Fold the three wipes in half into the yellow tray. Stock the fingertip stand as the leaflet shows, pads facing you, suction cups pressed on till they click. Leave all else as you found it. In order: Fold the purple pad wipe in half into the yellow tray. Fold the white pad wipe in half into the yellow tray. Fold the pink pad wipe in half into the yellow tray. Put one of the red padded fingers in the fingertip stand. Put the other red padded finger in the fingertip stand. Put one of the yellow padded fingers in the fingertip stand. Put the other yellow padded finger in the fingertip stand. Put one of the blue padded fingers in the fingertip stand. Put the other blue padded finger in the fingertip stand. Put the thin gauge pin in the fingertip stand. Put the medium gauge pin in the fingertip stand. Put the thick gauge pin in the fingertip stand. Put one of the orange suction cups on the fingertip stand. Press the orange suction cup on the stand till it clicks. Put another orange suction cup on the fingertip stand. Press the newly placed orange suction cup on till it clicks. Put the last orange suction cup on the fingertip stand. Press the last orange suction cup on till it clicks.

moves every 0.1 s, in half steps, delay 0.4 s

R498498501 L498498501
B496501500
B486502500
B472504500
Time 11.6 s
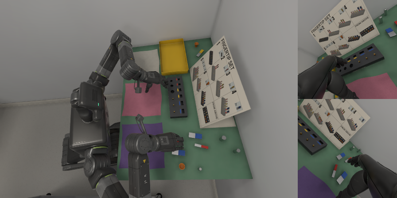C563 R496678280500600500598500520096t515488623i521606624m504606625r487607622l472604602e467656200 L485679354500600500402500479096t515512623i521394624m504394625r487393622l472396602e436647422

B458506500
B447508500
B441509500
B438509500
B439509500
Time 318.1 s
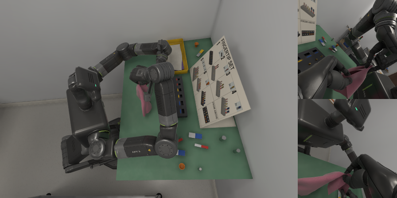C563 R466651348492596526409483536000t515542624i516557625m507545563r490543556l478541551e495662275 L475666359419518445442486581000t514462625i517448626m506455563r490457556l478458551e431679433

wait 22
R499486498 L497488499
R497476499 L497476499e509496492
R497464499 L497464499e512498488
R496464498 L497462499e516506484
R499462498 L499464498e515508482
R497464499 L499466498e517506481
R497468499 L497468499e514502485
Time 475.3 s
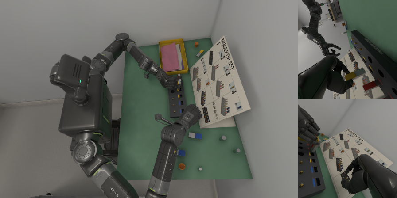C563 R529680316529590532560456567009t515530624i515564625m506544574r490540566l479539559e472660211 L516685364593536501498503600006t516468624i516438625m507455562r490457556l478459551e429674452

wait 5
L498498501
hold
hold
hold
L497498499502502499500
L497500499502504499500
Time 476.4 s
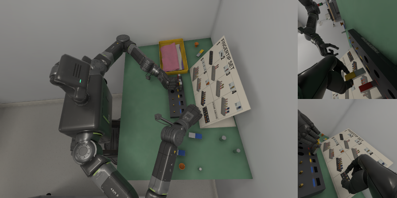C563 R529680316529590532560456567009t515530624i515564625m506544574r490540566l479539559e472660211 L518688364594534501498503600006t516468624i516438625m507455562r490457556l478459551e429677451

L498502501503506498500
L498504501503506498500
L498504501503506498500
L498504501
L498502501502504499500
L497502499502504499500
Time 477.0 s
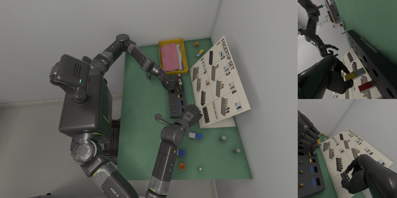C563 R529680316529590532560456567009t515530624i515564625m506544574r490540566l479539559e472660211 L518688364594533499501501600006t516468624i516438625m507455562r490457556l478459551e428676451

Lt500488497
hold
hold
hold
hold
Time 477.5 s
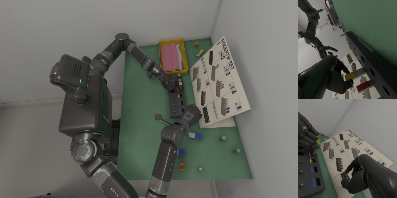C563 R529680316529590532560456567009t515530624i515564625m506544574r490540566l479539559e472660211 L518690365594533496504499600006t516468624i516438625m507455562r490457556l478459551e428675452

L499498498
hold
L499500498
L499502498
hold
L499500498
L498500501
L498502501
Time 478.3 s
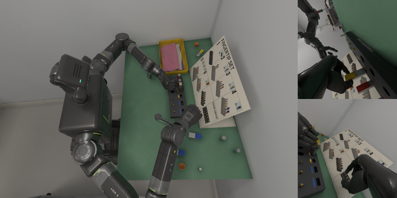C563 R529680316529590532560456567009t515530624i515564625m506544574r490540566l479539559e472660211 L518690364594533496504499600006t515468624i516438625m507455562r490457556l478459551e428675452

hold
L497502499
L499504498
L499506498
L500508500
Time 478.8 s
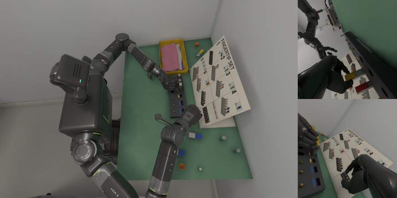C563 R529680316529590532560456567009t515530624i515564625m506544574r490540566l479539559e472660211 L518691364594533496504499600006t515468624i516438625m507455562r490457556l478459551e428675452

L498498501500500500500
Lt504489497i502513496
hold
hold
hold
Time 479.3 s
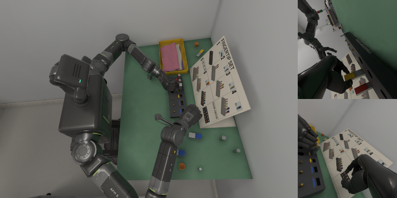C563 R529680316529590532560456567009t515530624i515564625m506544574r490540566l479539559e472660211 L518692364595532496505499600006t513467624i515437625m507455562r490457556l478459551e428676452

hold
hold
hold
hold
L497498499
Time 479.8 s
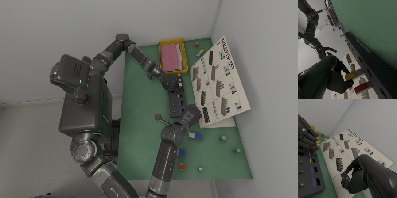C563 R529680316529590532560456567009t515530624i515564625m506544574r490540566l479539559e472660211 L518691364595532496504499600006t516468624i515438625m507455562r490457556l478459551e428676452

L497500499
Lt500488496
L498502501
L498502501
L498504501
L497504499
L497504499
L499504498
